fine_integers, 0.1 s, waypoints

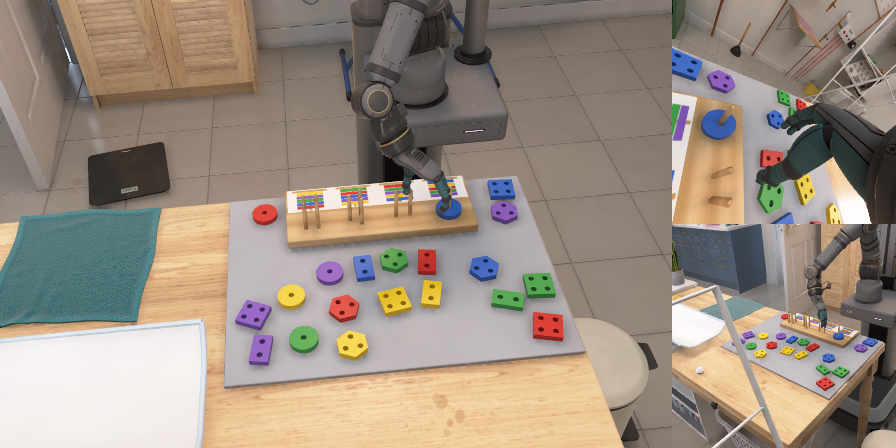R 435 -43 873, 0 1 -100, 66 75 0, 66, tips 13 0 105, 18 78 106, 3 79 106. Base. Camera 1427 -249 1813, -71 3 -70, 9 99 -5
43463,-4300,87332,-11044,-29356,-90,6623,1259,-47,10452,1817,7819,10552,345,7853,10556,0,0,0

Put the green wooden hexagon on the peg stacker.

48373,-10177,82622,-14172,-28077,-23,6629,1266,-46,10453,1812,7840,10549,350,7874,10557,-6,-3,1
